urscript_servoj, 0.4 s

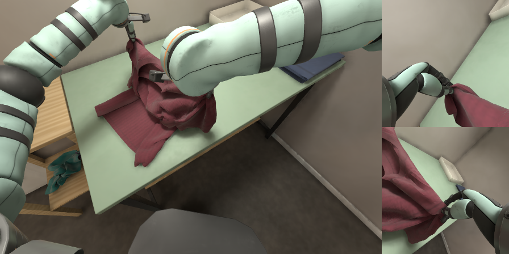R joints 122 33 -88 110 108 -114 157, 479 26 177, 8 -2 -100, 96 -27 9, 0, tips 13 50 100, 18 58 105, 5 29 100. L joints 81 56 -47 73 65 -89 83, 727 327 177, 19 9 -98, -89 -41 -21, 0, tips 13 -31 105, 18 -42 105, 3 -42 106. Torso joints 176. Base. Camera 182 14 477, 52 11 -85, 15 -99 -3
servoj([2.1331, 0.5715, -1.5407, 1.9177, 1.8904, -1.9872, 2.7373]) # right
rq_move(255) # right
set_thumb([0.013, 0.050, 0.100]) # right
set_index([0.018, 0.058, 0.105]) # right
set_middle([0.005, 0.029, 0.100]) # right
servoj([1.4069, 0.9740, -0.8245, 1.2812, 1.1376, -1.5591, 1.4525]) # left
rq_move(255) # left
set_thumb([0.013, -0.031, 0.105]) # left
set_index([0.018, -0.042, 0.105]) # left
set_middle([0.003, -0.042, 0.106]) # left
set_torso([0.176])
set_base([0.000, 0.000, 0.0000])

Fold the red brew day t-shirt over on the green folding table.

servoj([2.1381, 0.5686, -1.5419, 1.9197, 1.8950, -1.9893, 2.7431]) # right
set_thumb([0.017, 0.068, 0.088]) # right
set_index([0.017, 0.039, 0.099]) # right
set_middle([0.004, 0.028, 0.099]) # right
servoj([1.4038, 0.9801, -0.8224, 1.2902, 1.1400, -1.5609, 1.4553]) # left
set_thumb([0.018, -0.066, 0.086]) # left
set_index([0.015, -0.019, 0.093]) # left
set_middle([0.004, -0.029, 0.099]) # left
set_base([0.087, -0.071, 0.0011])
